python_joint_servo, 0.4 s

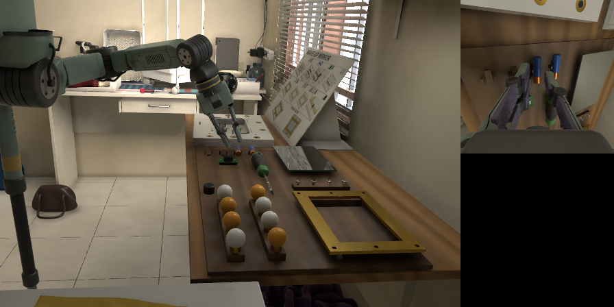R joints -82 89 78 126 102 82 42, 693 131 56, 43 2 -90, 90 5 43, 23. Torso joints 592. Base. Camera 612 -876 366, 7 94 -33, 100 -6 5
arm.servo_j([-1.424, 1.561, 1.369, 2.201, 1.786, 1.438, 0.738])
arm.gripper.move(0.023)
torso.move(0.592)
base.move(0.000, 0.000, 0.000)

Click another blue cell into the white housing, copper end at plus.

arm.servo_j([-1.405, 1.537, 1.423, 2.176, 1.838, 1.408, 0.742])
